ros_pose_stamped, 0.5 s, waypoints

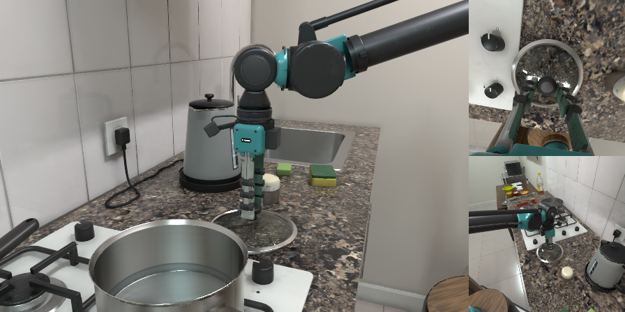R 473 484 73, 0 0 -100, 71 -71 0, 40. Camera -141 791 378, 88 -38 -29, -40 -92 1
pose: {position: {x: 0.4732, y: 0.4835, z: 0.0733}, orientation: {x: -0.923, y: -0.384, z: 0.001, w: 0.002}}
gripper: {position: 0.0395}

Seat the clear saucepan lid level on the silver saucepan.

pose: {position: {x: 0.4404, y: 0.5134, z: 0.1698}, orientation: {x: -0.887, y: -0.462, z: -0.002, w: 0.002}}
gripper: {position: 0.0003}
